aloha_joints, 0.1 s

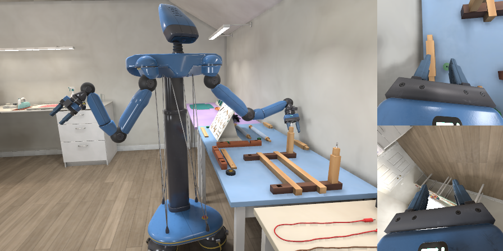R joints 81 29 132 1 -111 -57, 166 -725 1136, 13 -75 -65, 44 63 -64, 60. L joints 84 40 68 39 -110 81, 271 752 927, 58 -16 -80, -43 -89 -13, 46. Torso joints 630. Base. Camera 1592 -437 1371, -93 29 -23, 31 95 -3
[1.465, 0.706, 1.179, 0.686, -1.922, 1.412, 0.49, 1.408, 0.500, 2.303, 0.012, -1.936, -1.002, 0.64, 0.630, 0.000, 0.000, 0.000]

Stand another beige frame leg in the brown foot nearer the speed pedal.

[1.509, 0.750, 1.091, 0.646, -1.905, 1.477, 0.49, 1.407, 0.500, 2.304, 0.011, -1.937, -1.002, 0.64, 0.630, 0.000, 0.000, 0.000]
